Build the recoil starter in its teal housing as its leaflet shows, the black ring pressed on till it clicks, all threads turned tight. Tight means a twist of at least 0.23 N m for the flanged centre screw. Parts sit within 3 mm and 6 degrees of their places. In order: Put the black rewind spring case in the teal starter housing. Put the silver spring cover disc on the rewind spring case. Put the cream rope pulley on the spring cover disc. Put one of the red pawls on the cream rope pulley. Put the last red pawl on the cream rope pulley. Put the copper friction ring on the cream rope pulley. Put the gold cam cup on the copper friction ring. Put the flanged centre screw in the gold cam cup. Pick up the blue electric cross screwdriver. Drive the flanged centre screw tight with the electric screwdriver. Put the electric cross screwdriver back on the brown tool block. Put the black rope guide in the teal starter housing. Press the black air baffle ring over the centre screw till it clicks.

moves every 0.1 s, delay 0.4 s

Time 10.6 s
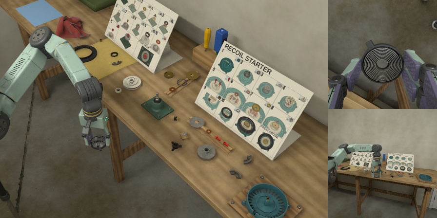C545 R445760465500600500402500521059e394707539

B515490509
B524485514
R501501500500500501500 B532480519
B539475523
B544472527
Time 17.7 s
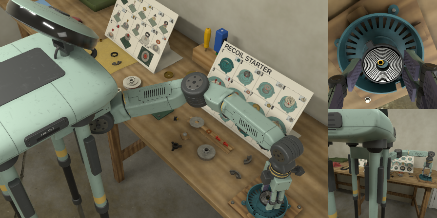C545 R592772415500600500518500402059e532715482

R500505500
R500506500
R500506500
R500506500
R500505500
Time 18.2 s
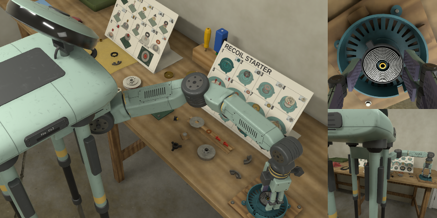C545 R592775415500600500519500402059e533716483

R500505500
R500506500
R500506500
R500504500
R500502500
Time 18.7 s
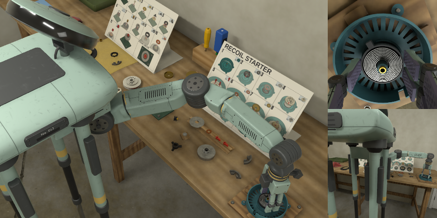C545 R592777415500600500519500402059e533717483

R500502500
hold
R500501500
R500501500
hold
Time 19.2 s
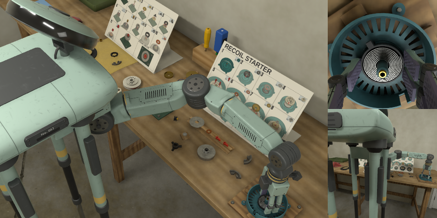C545 R592780415500600500519500402059e533718484

R500502500
R500502500
R500502500
R500502500
hold
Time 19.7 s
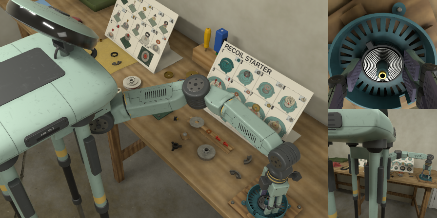C545 R592780415500600500519500402059e533718483

hold
hold
R500501500
R500500500
hold
R500501500
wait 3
R500501501
R499501501
R499501500
R500501499
R501501499
hold
R501501500
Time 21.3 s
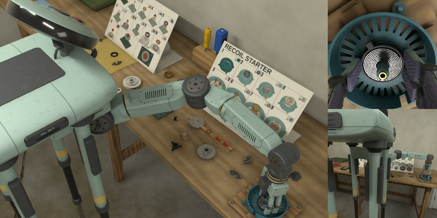C545 R592781415500600500519500402059e533718484

hold
R500501500
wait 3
R500501500500500500510
R500501500500500500508
hold
hold
R500497500
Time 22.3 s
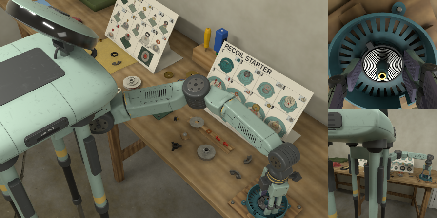C545 R592781415500600500519500402059e533719483

R500490500
R500482500
R500473500
R500470500
R500475500
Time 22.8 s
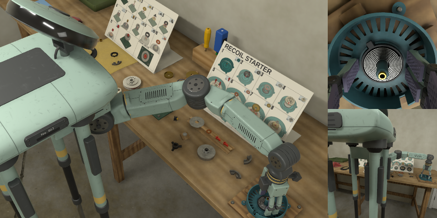C545 R592780415500600500519500402067e533719484

R500483500
R500493500
R500497500
hold
hold
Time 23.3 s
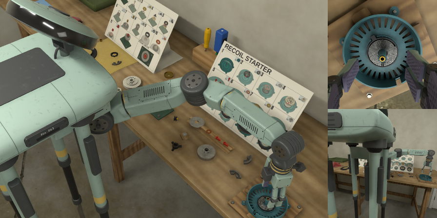C545 R592767415500600500519500402067e532712482

R497494506500502500508
R493489513500505500500
R487487525500509500500
R480490536500512500500
R477493542500512500500
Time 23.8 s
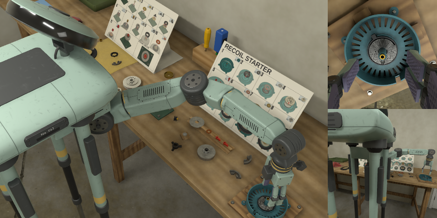C545 R592766415500600500519500402067e532712482

R475496545500513501500
R475499546500513501500
R474500547500513501500e483512551
R474500547500513501500e482516549
R475501547500514501500
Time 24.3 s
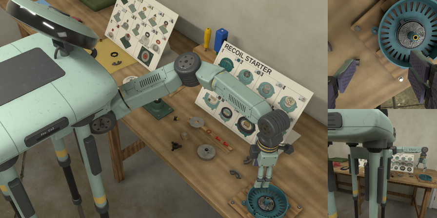C545 R583760432501600500501500400075e527707500

R475500547500514501500
R474500547500513501500
R475501546501513501500
R475501546501513501500
R474500547500513501500e462502533
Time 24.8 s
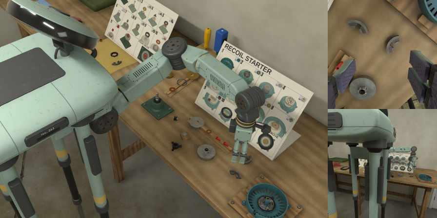C545 R569760457501600499476500403075e516710526

R474500546500513501500
R474501546500513501500
R474503547500513501500
R475508546500513501500
R476514544501513501500
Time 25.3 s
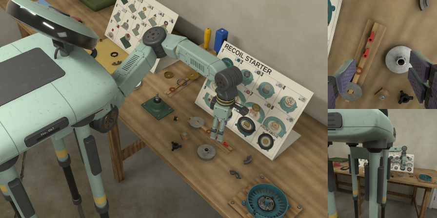C545 R556760481501600499454500411075e498712546

R480522537501513501500
R484529529500513500500
R491529517500510500500
R496524508501506500500
R499513502501503501500
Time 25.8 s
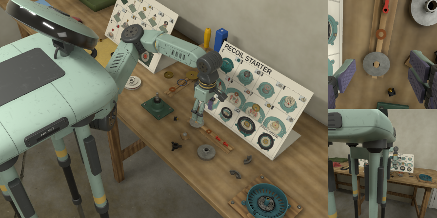C545 R543765505500600500433500425075e476719561

hold
R500500500500500500500
hold
hold
R500503500
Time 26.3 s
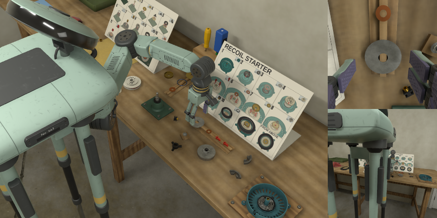C545 R539776512499600500424500435075e468728565

R499507500
R499509500
R499510500
R500511500
R500512500
R500510500
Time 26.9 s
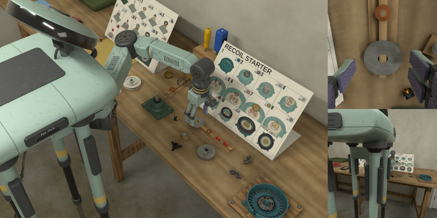C545 R539778512500600500424500435075e468728565

R500507500
hold
hold
R500500500500500500482
hold
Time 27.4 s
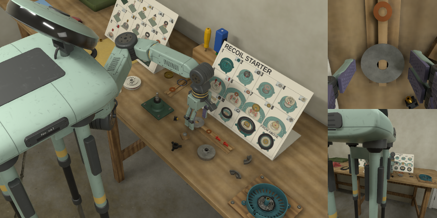C545 R539784512500600500424500435075e467731566

hold
hold
hold
hold
hold
hold
